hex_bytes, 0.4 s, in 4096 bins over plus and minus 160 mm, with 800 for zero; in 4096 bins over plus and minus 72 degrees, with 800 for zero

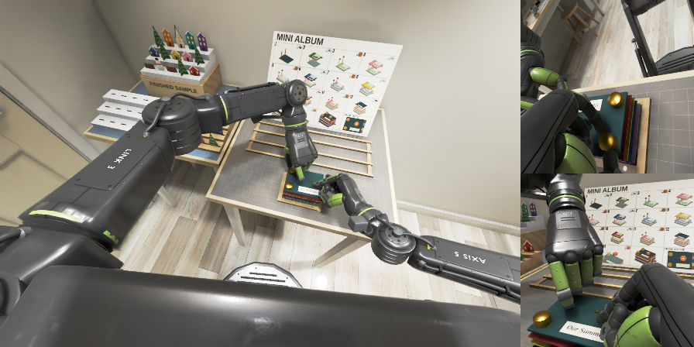R 163 484 273, -61 66 44, 25 -37 90, 0, tips 21 44 80, 17 50 125, 6 44 74, -10 40 66, -22 39 60. L 99 493 333, 0 100 0, -33 0 94, 12, tips 18 -30 106, 17 -69 108, 7 -45 64, -10 -41 58, -22 -40 53. Base. Head 5 57. Camera 548, 0 84 55, 100 0 0

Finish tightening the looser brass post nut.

800800800800800800FFF8008008008008008008008008008008008008008008008018138037F17FF639D007F48458047FE7FA80080080C87080180282D80C821836800800800800800
